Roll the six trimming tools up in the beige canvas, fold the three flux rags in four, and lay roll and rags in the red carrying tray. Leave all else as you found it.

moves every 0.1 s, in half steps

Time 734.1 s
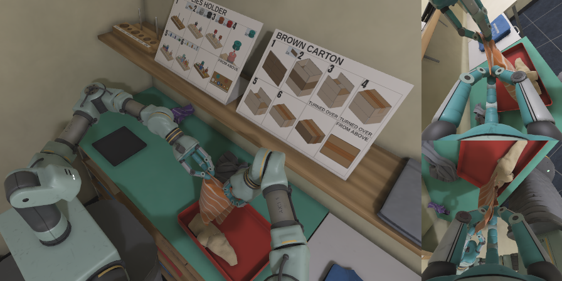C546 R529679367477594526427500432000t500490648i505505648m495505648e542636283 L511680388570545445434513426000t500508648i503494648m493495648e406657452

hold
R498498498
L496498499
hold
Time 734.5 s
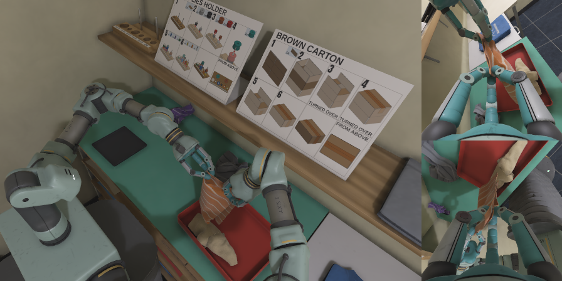C546 R529679367477594526426500432000t500490648i505505648m495505648e542636283 L511680388570544445434513426000t500508648i503494648m493495648e406658452

hold
hold
hold
hold
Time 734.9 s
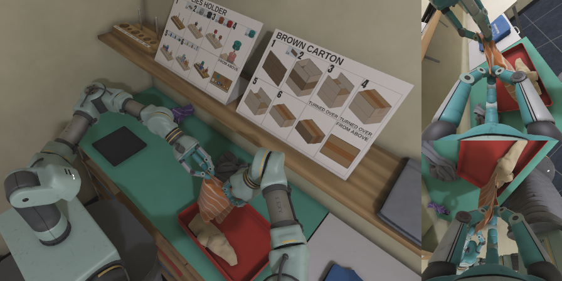C546 R529679367477594526426500432000t500490648i505505648m495505648e542636283 L510680388570544445434513426000t500508648i503494648m493495648e406658452

hold
hold
hold
hold
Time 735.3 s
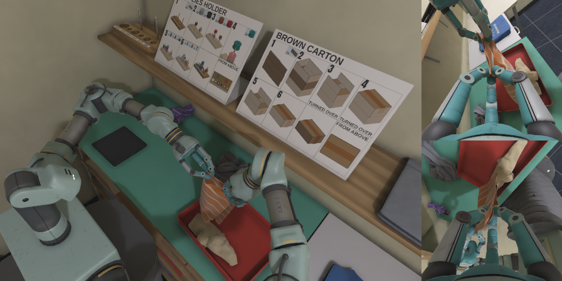C546 R529679367477594526426500432000t500490648i505505648m495505648e542636283 L511680388570544445434513426000t500508648i503494648m493495648e406658452

hold
hold
hold
hold
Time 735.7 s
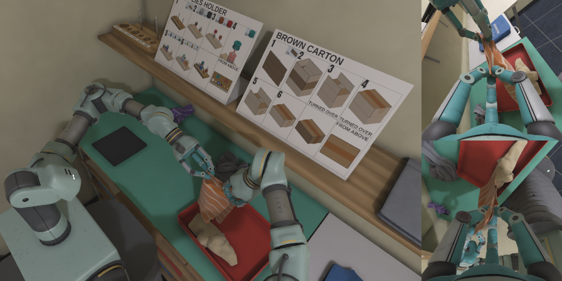C546 R529679367477594526426500432000t500490648i505505648m495505648e542636283 L511680388570544445434513426000t500508648i503494648m493495648e406658452

hold
hold
hold
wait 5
R510498492 L508500493498500498500
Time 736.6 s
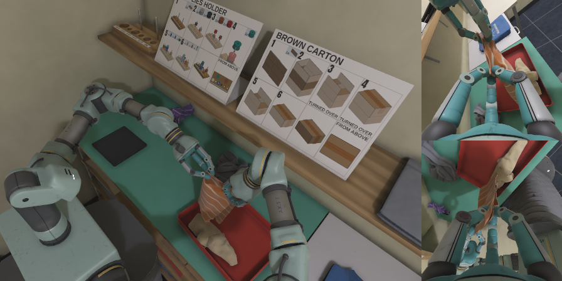C546 R529679367477594526426500432000t500490648i505505648m495505648e542636283 L511680388570544445434513426000t500508648i503494648m493495648e406658452

R524498485500500498500 L524500485497498493500
R544498474503500496500 L542502474495498487500
R558500467 L556506467493498484500
R563500462503502496500 L563510462493498482500
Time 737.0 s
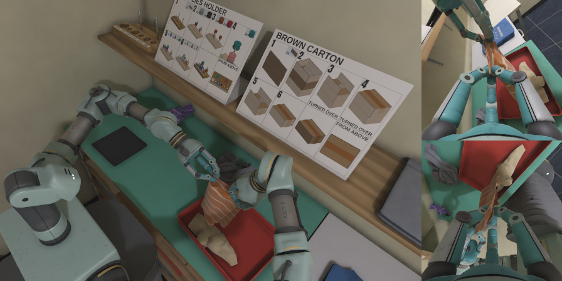C546 R535679364478594526426502432000t500490648i505505648m495505648e542637279 L516680385573539444435515426000t500508648i503494648m493495648e411659451

R561500462503502496500 L563512462493496482500
R557502463503502496500 L557514463493496484500
R550502466503500496500 L550516466495498487500e556504477
R545504469503500496500 L544518466496498489500e552506478
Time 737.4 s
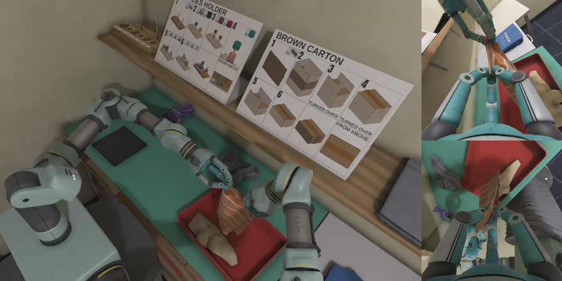C546 R544680359480594528426504433000t500490648i505505648m495505648e543640274 L526681379577531444437518424000t500508648i503494648m493495648e420661447

R541506472 L541520470498498491500e549516480
R536510475 L534526472e544526483
R531516478 L530532476498500498500e540540486
R524528481 L525544479e537554487
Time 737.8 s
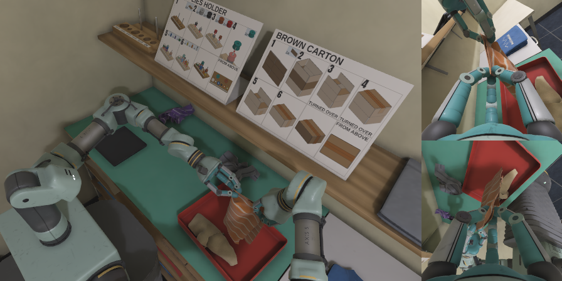C546 R552682354481594529426505433000t500490648i505505648m495505648e543642271 L533686374578526444439519423000t500508648i503494648m493495648e427664444

R520538482 L520552482e531560490
R515542485 L513554484e524556491
R510538490e506518493 L508548489e518548493
R504524493 L502532492e513534495
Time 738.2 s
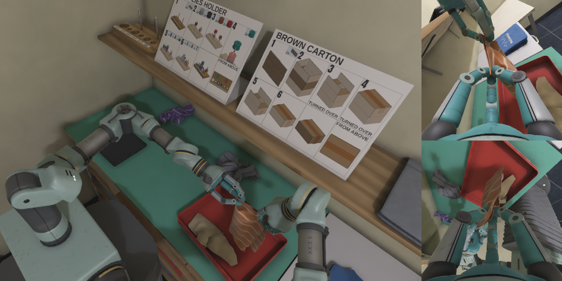C546 R555688352481594529426505433000t500490648i505505648m495505648e544646269 L537693372578526443438519424000t500508648i503494648m493495648e431673443

Re504502501 Le507514497
R496500499
R496500499
hold
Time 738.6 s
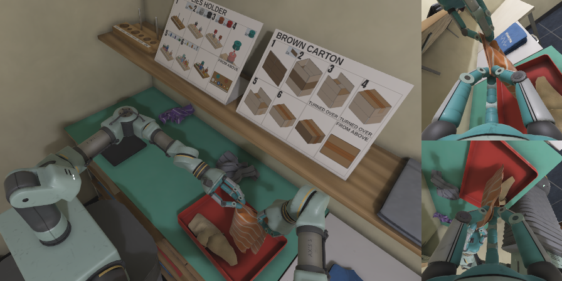C546 R555691351481594529426505433000t500490648i505505648m495505648e544647268 L537696371578526444439519423000t500508648i503494648m493495648e432676443

L496500499
hold
hold
hold
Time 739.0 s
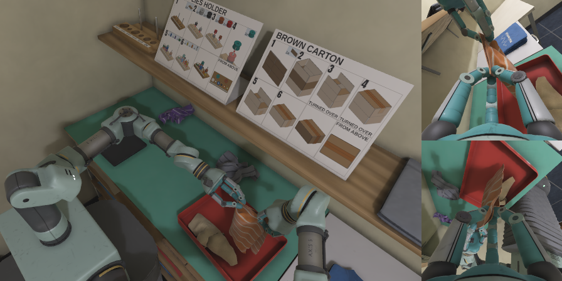C546 R555691351481594529426505433000t500490648i505505648m495505648e544647268 L537696371578526444439519423000t500508648i503494648m493495648e432676443

hold
hold
hold
hold
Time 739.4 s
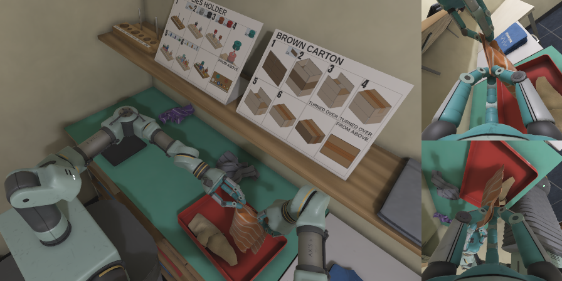C546 R555691351481594529426505433000t500490648i505505648m495505648e544647268 L537696371578526444439519423000t500508648i503494648m493495648e432676443

hold
hold
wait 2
R491498494 L488502491
R484500488 L481504486
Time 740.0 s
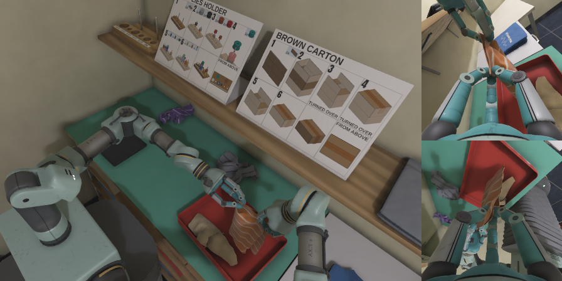C546 R555691351481594529426505433000t500490648i505505648m495505648e544647268 L537696371578526444439519423000t500508648i503494647m493495648e432676443

R479504481 L474508478
R476508479 L473510474
R479510481 L474512476
R484512487 L481514484
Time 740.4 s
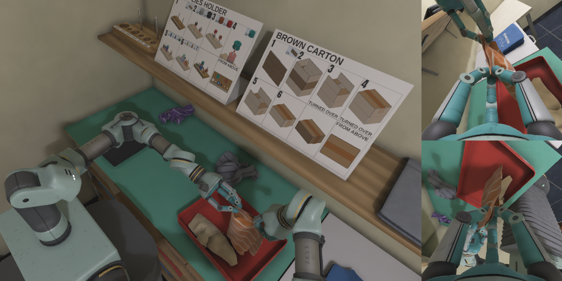C546 R552693348481594529426505433000t500490648i505505648m495505648e544648264 L534697368578526444439519423000t500508648i503494647m493495648e431683443

R493514496 L491516494
R501516504 L501516504
R513516515 L511518515
R522518523 L520520521
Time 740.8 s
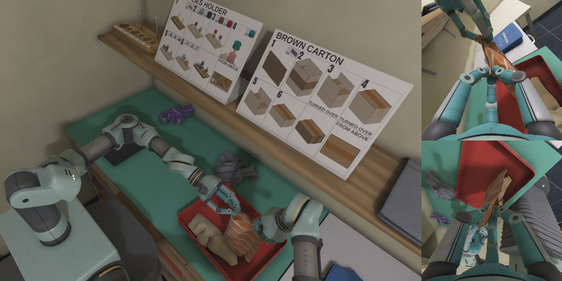C546 R553696348481594529426505433000t500490648i505505648m495505648e544650264 L534700368578526444439519423000t500508648i503494647m493495648e431685443

R528518530 L527522528
R534520534 L530522533
R534520534 L532520533
R532520533 L530520533
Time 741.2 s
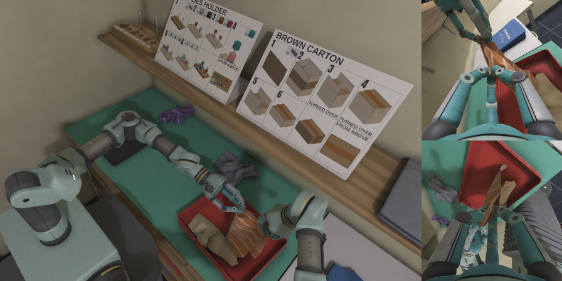C546 R558699353481594529426505433000t500490648i505505648m495505648e546650270 L539704372578526443438519424000t500508648i503494647m493495648e433679442

R529520528503502496500 L526520530502496498500
R525522526505502495500 L524520530506494499500
R523522525508502491500 L521524525508492500500
R525524526510502490500 L521524525512492500500
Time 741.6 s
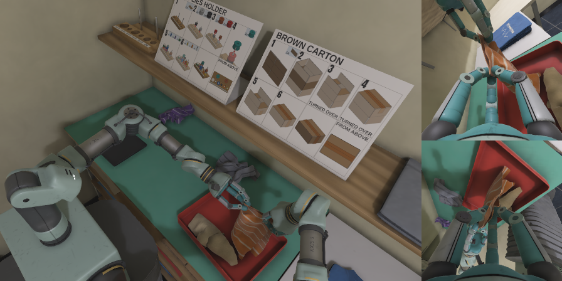C546 R563704358483594530426508434000t500490648i505505648m495505648e547652274 L545708377580527446440521423000t500508648i503494647m493495648e437671439

R525524526511502488500e505512513 L522526523513492499500
R524524523513504488500 L522526523513492499500
R522524523513504488500 L522528521510494500500
R522526523513504488500 L520526523508494500500
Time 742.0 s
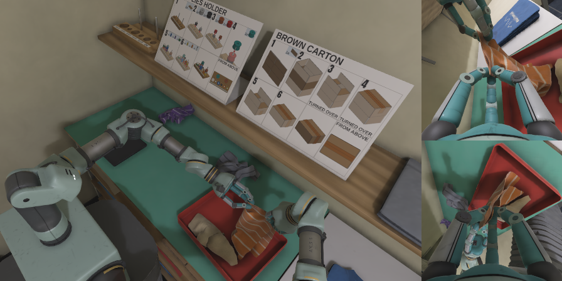C546 R568708363489592537425517435000t500490648i505505648m495505648e548654275 L549713382582530451443526422000t500508648i503494647m493495648e439675438

R522526521512502490500 L522526523e530474476
R522526521512502490500 L520528523e532472472
R522526521512502490500 L520528523
R522526521514504491500 L520526523
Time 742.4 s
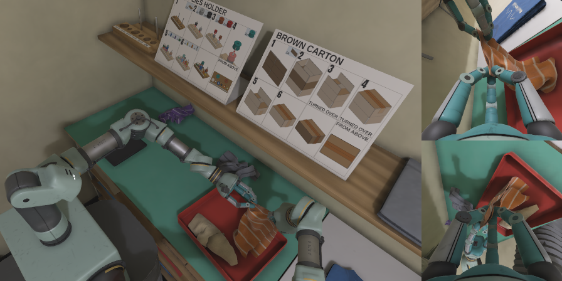C546 R572713366494590542426525437000t500490648i505505648m495505648e549658275 L554718385583531453445528421000t500508648i503494647m493495648e443671434

R520528521514504491500 L519528524
R520528521514504491500 L520528523
R521528519514502491500 L519530524
R521528519514502491500 L520530523
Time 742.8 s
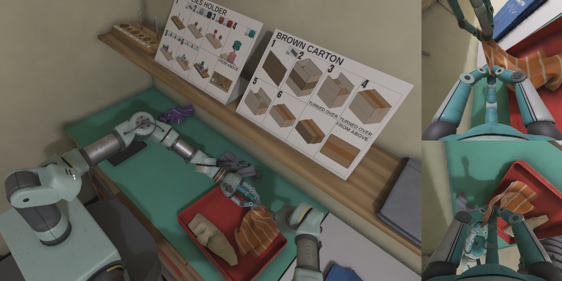C546 R575717370499588548426532441000t500490648i505505648m495505647e550662275 L557722389583531453445528421000t500508648i503494647m493495648e448670430

R519528518514502491500 L520530523
R519530518514504491500 L518530522
R515524515514504491500 L514526519
R512518513512502492500 L509520514
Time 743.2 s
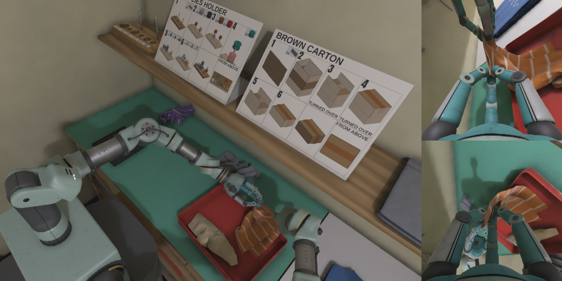C546 R580723374505583556427541445000t500490648i505505648m495505647e551666275 L562728393583531453445528421000t500508648i503494647m493495648e452673426

L504512509
R502502502
hold
hold
